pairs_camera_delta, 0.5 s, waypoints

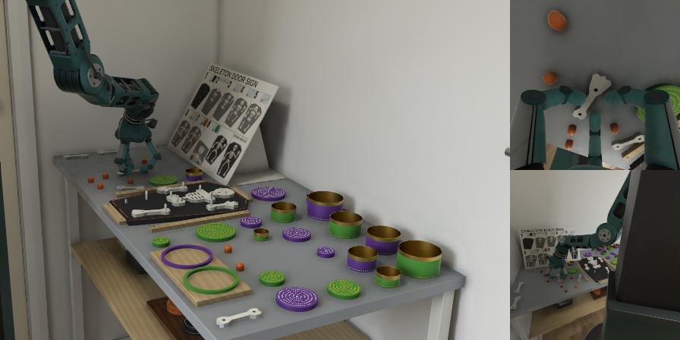R -336 4 1872, -3 95 30, 53 27 -80, 31, tips 0 -24 136, 21 12 137, -21 12 136. Base. Camera 593, 4 -95 -30

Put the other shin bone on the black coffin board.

position x=-1 y=+12 z=+3 rotation rx=+0.0 ry=+0.0 rz=+0.0 grip=-1 thumb thumb_x=+0 thumb_y=+1 thumb_z=+0 index index_x=-1 index_y=+0 index_z=+0 middle middle_x=+1 middle_y=-1 middle_z=+0
